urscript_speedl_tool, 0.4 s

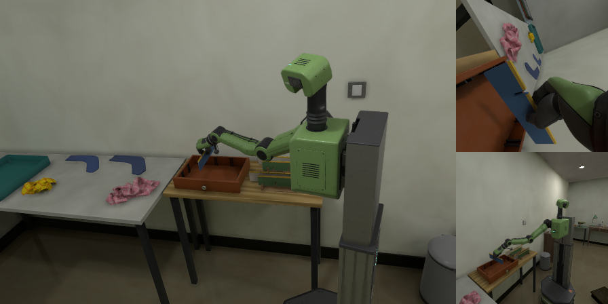R -237 908 1684, 3 85 53, -97 -11 23, 0, tips 15 39 123, 24 53 125, 7 54 125, -10 37 62. Base. Camera 1068, -6 48 88, 99 12 0

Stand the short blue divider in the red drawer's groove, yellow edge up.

speedl(in_tool([0.037, -0.008, 0.063, 0.00, 0.00, 0.00]), a=5)
rq_move(255)
set_thumb([0.000, 0.000, 0.000])
set_index([0.000, 0.000, 0.000])
set_middle([0.000, 0.000, 0.000])
set_ring([0.000, 0.000, 0.000])
set_base([0.000, 0.000, 0.000])
